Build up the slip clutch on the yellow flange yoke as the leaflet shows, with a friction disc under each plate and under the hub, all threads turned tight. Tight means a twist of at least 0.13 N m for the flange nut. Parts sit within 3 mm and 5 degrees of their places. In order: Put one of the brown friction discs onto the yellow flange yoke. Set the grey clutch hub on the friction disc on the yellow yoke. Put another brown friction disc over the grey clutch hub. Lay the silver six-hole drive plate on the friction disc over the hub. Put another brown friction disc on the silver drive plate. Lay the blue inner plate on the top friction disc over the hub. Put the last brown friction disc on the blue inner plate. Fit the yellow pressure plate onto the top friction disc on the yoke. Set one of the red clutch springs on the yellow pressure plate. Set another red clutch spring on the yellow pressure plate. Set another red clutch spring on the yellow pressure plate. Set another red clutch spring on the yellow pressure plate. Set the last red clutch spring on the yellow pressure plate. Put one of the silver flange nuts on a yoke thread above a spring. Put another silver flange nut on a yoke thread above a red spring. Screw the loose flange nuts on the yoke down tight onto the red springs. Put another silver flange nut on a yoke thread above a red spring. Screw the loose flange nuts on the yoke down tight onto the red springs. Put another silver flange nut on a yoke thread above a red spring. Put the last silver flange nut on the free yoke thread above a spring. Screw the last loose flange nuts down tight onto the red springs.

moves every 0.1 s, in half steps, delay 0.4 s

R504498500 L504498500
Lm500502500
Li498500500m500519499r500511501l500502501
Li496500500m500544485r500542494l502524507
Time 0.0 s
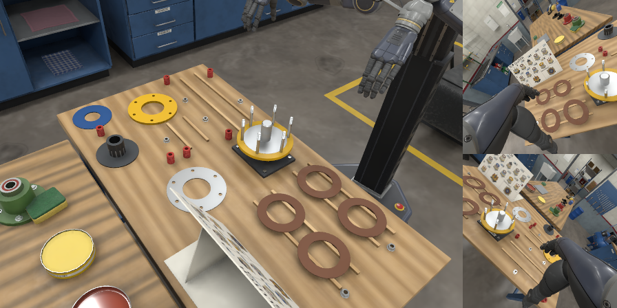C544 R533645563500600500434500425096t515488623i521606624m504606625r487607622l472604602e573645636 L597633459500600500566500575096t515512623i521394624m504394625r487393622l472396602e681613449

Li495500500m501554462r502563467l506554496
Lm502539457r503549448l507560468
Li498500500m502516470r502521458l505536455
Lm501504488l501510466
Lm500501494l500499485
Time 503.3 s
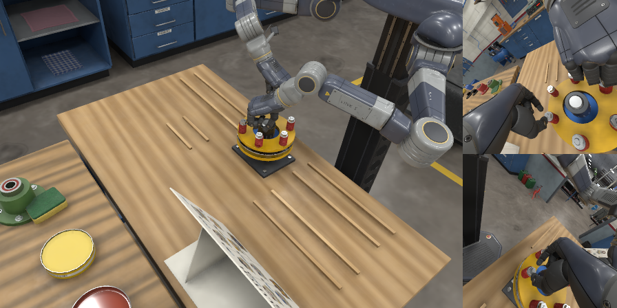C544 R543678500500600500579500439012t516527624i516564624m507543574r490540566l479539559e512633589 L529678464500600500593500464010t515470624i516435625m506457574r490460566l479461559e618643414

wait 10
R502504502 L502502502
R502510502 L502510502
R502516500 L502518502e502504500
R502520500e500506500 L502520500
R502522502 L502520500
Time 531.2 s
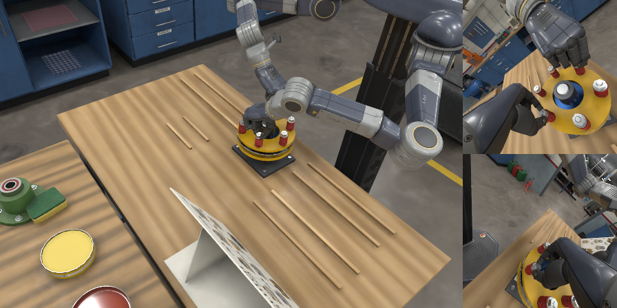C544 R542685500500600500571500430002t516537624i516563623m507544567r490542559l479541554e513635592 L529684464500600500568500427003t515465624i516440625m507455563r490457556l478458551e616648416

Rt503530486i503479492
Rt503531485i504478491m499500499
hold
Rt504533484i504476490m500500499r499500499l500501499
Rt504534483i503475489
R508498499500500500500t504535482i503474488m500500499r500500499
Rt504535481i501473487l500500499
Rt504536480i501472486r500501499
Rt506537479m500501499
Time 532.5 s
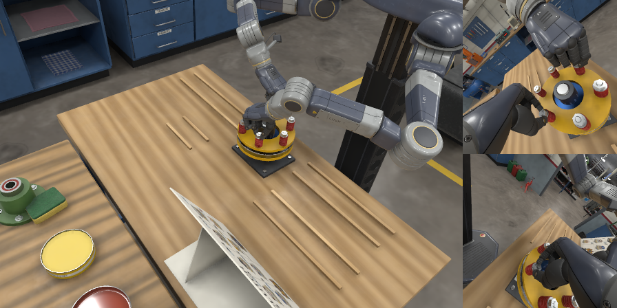C544 R543685500500600500571500430001t515537624i516562623m506544564r490542557l478542552e513635592 L529684464500600500568500427003t516465624i516440625m507455563r490457556l478458551e616648416

R508498497500512500500e500490504 L502498500500512500500
R508498499500526500500e503480518 L500498500500526500500
R508498499500530500500 L500498500500530500500
R508498499500530500500t509537480i504471486r500500499 L500498500500532500500
R508498499498532500500 L500498500500532500500
R508498497498532500500 L502498502500532500500e475490510
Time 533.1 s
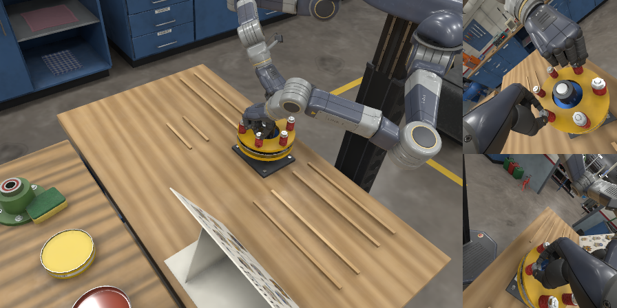C544 R543685500500600500566500425001t514537624i517562624m506545563r490543557l478542551e513634593 L529684464500600500564500423003t517465624i516440624m507455563r490457556l478458551e615648416

R508498497500532500500t513537479i504472486 L502498502500532500500t498464481i507534481
R508498497500530500500e502470502 L502498502500528500500
R508498497500518500500 L502498502500518502500
Rt516537479
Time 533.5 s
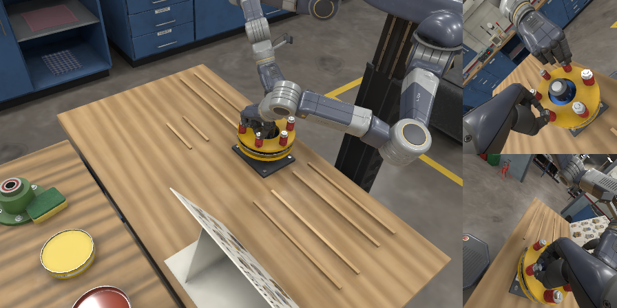C544 R543685500500600500547500412001t511538624i517562623m506545563r490543556l478542551e515630597 L528684464500600500544500410002t521465624i516440624m507455563r490457556l478458551e610648418

L504498502500502500500t494464481i507534481
hold
Rt518537479
Lt492464481i507535480
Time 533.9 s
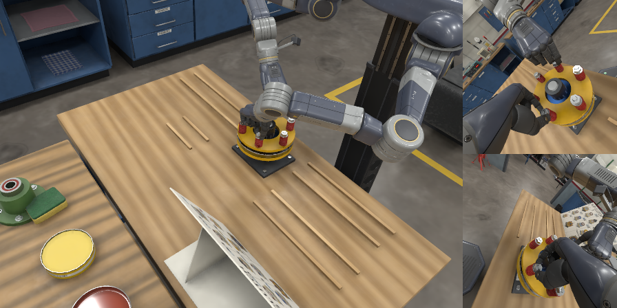C544 R543685500500600500532500405001t509538623i518561623m506545563r490543556l478542551e515625599 L528684464499600500529500404002t523465624i516440624m507455563r490457556l478458551e606647420

hold
Rt518538478
hold
Rt519538478
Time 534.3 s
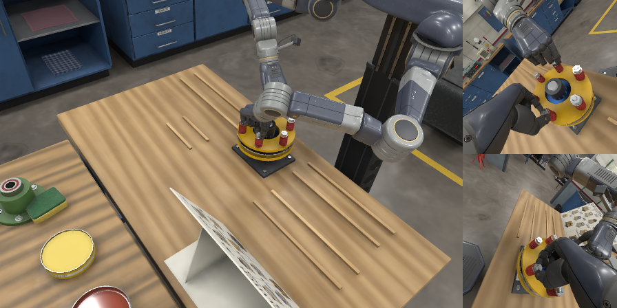C544 R543685500500600500532500405001t510538623i518561623m506545563r490543556l478542551e515625599 L528684464500600500528500404002t523465624i516440624m507455563r490457556l478458551e606647420

Lt491464481
hold
R508498499
hold
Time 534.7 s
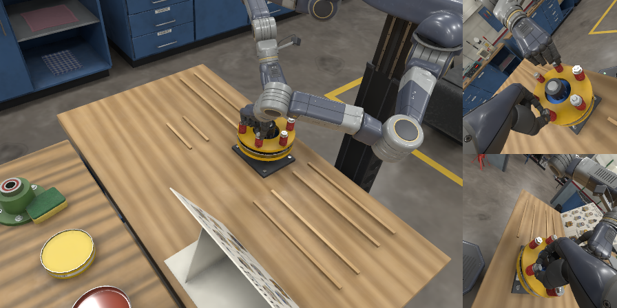C544 R543685500500600500532500405000t511538623i518561623m506545563r490543556l478542551e515625599 L528684464500600500528500404002t522465624i516440624m507455563r490457556l478458551e606647420

hold
Lt490464481i507536479
R504498500500500500500
hold
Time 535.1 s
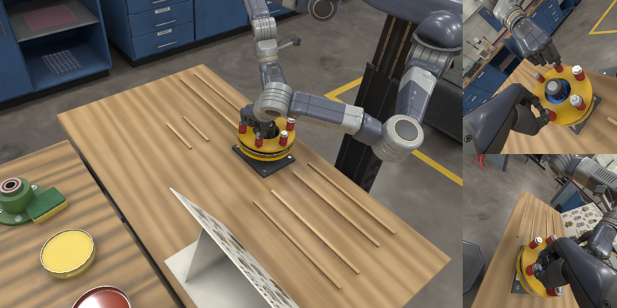C544 R543685500500600500532500405000t511538623i518561623m506545563r490543556l478542551e515625599 L528684464500600500528500404002t521465624i516440624m507455563r490457556l478458551e606647420

hold
hold
R502500500500500500500
Lt490464481
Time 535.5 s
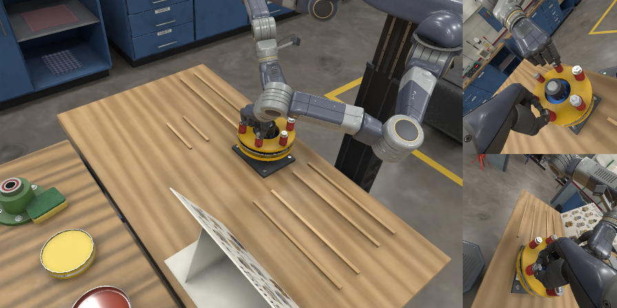C544 R543685500500600500533500405001t512538624i518562623m506545563r490543556l478542551e515625599 L528684464500600500529500404002t520465624i516440624m507455563r490457556l478458551e606647420

hold
hold
R502500500500500500500
hold
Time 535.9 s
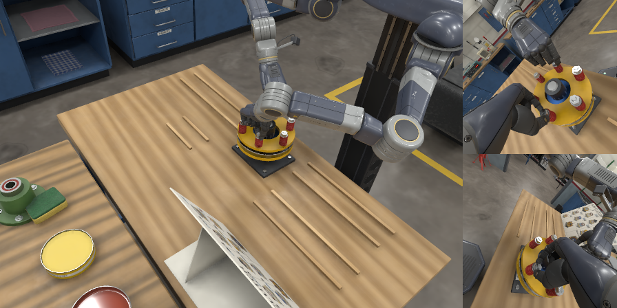C544 R543685500500600500533500406001t513538624i518562624m506545563r490543556l478542551e515625599 L528684464500600500529500404003t520465624i516440624m507455563r490457556l478458551e606647420

hold
hold
Rt514531484i502476489 Li507537478
Rt506513496i500491497
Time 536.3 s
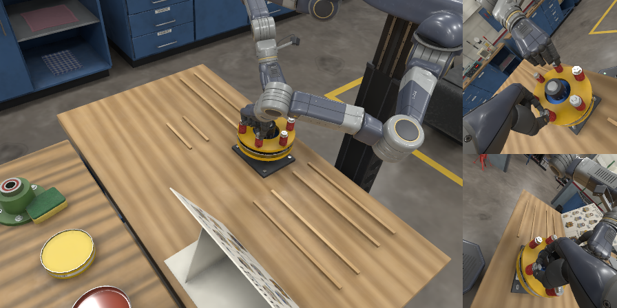C544 R543685500500600500534500406001t514537624i518562624m506545563r490543556l478542551e515625599 L528684464500600500529500404003t519465624i516440624m507455563r490457556l478458551e606647420

Rt500499500i501500500
Rt500499500i503501501
R502500502t500498499i501502500
Rt501497499i501503500
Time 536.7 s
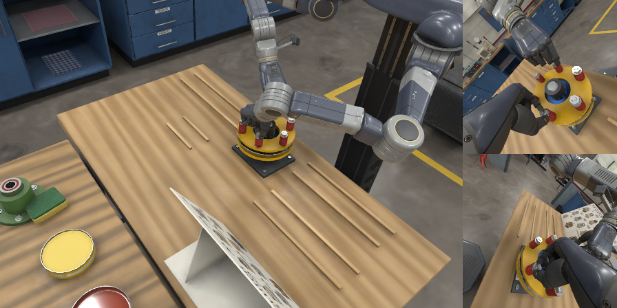C544 R543685500500600500534500406002t514537624i517563623m506545563r490543556l478542551e515625599 L528684464500600500529500404003t519465624i516440624m507455563r490457556l478458551e606647420

Rt501489500i499508501m500499504r500500503l500500502
Ri498508501m500498507r500499504l500499503
Rt501493501i498504501m500498508r500496505l501497504
R504498500500502500500t501498500i498499500m500500506r500498505l501498505
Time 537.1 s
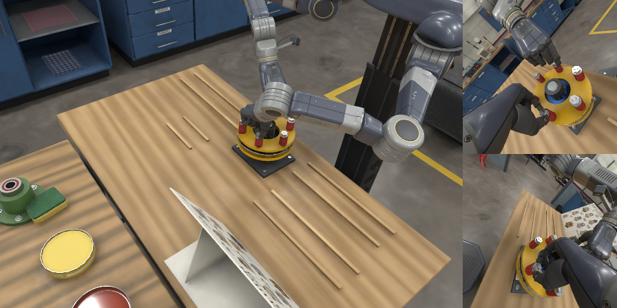C544 R543685500500600500533500406006t513534624i518565624m506545563r490543556l478542551e515625599 L528684464500600500529500404003t519465624i516440624m507455563r490457556l478458551e606647420

R504496498i499496500m500500504r500500504l500500503
R504496498500502500500i499497500r500501503l500501503
Rr500500502l501500502
Rl501500501
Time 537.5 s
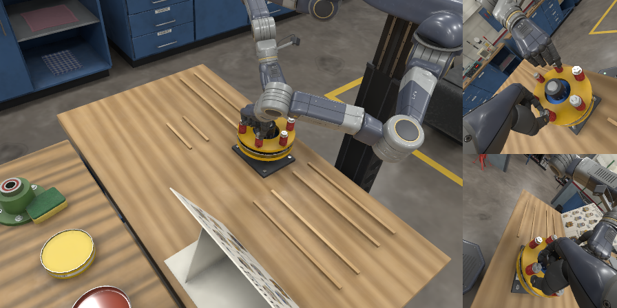C544 R543685500500600500533500406018t514524624i517573625m506543570r490541560l478540554e515625599 L528684464500600500529500404003t519465624i516440624m507455563r490457556l478458551e606647420

Rr500499501l500500501
Rl500500501
Rr500500501
Lt494470486i506531484
Lt495488496i502513496
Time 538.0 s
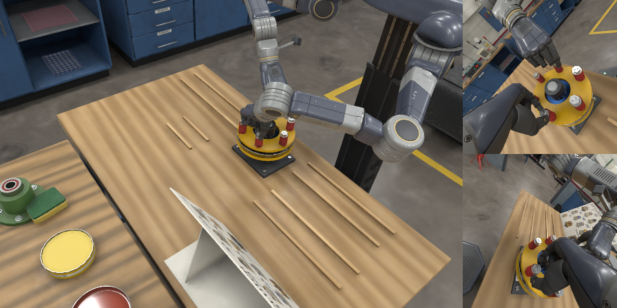C544 R543684500500600500532500405017t515524624i515570625m506543573r490540566l478539559e515625599 L528684464500600500529500404003t519465624i516440624m507455563r490457556l478458551e606647420

Lt500501500i500499500
Lt500502500i500498500
Lt499503500i500497500
Lt499503500i500497500
Lt498509499i500493500m500499503r500502503l500501501
Lt497507500i500495500m500501506r500502506l501502505
Lm500500506r500502506l500502504
Lt498501500m500500506r500500503l501502506
